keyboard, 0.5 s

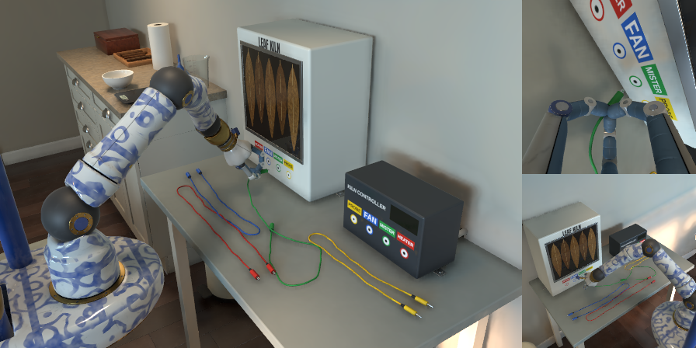R -40 705 1388, 54 79 28, 76 -31 -58, 0, tips 0 -9 133, 5 3 131, -8 6 133. Base. Camera 758, -2 46 89, 100 5 0

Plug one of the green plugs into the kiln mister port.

> d4 f2 w2 x1 thumb 0 -2 2 index 2 1 3 middle -2 1 3
